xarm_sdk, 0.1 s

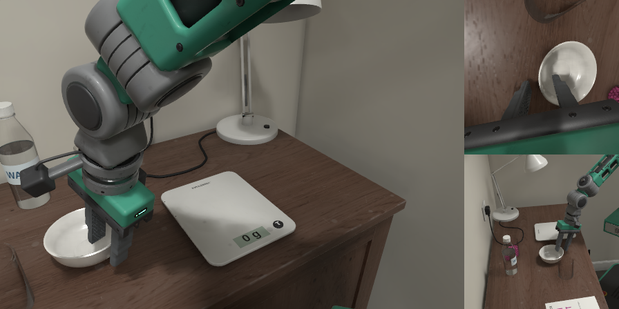R 234 499 48, 13 29 -95, 39 86 32, 40. Camera -94 237 411, 85 19 -49, 22 -98 0
arm.set_servo_cartesian([234.1, 499.1, 47.7, 161.5, -0.1, 155.6])
arm.set_gripper_position(312)

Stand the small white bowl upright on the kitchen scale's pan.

arm.set_servo_cartesian([235.5, 501.5, 38.6, 161.3, -0.1, 155.6])
arm.set_gripper_position(13)
